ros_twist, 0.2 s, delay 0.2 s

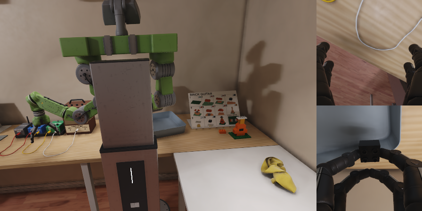R 519 -40 153, 20 1 -98, -3 100 1, 24, tips 18 -19 145, 18 21 146, -18 5 140, -18 -5 140. L 155 568 135, 0 0 -100, 51 -86 0, 126, tips 18 74 147, 18 -74 147, -18 -74 147, -18 74 147. Base. Camera -912 -101 673, 94 -6 -33, -8 -100 -4

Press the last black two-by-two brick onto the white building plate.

right_twist: {linear: {x: -0.080, y: -0.271, z: 0.033}, angular: {x: 0.00, y: 0.01, z: -1.03}}
right_gripper: {position: 0.010}
right_thumb: {thumb_x: 0.000, thumb_y: 0.000, thumb_z: 0.000}
right_index: {index_x: 0.000, index_y: 0.000, index_z: 0.000}
right_middle: {middle_x: 0.000, middle_y: 0.000, middle_z: 0.000}
right_ring: {ring_x: 0.000, ring_y: 0.000, ring_z: 0.000}
left_twist: {linear: {x: 0.000, y: 0.000, z: 0.000}, angular: {x: 0.00, y: 0.00, z: 0.00}}
left_gripper: {position: 0.126}
left_thumb: {thumb_x: 0.000, thumb_y: 0.000, thumb_z: 0.000}
left_index: {index_x: 0.000, index_y: 0.000, index_z: 0.000}
left_middle: {middle_x: 0.000, middle_y: 0.000, middle_z: 0.000}
left_ring: {ring_x: 0.000, ring_y: 0.000, ring_z: 0.000}
cmd_vel: {linear: {x: 0.000, y: 0.000}, angular: {z: 0.00}}
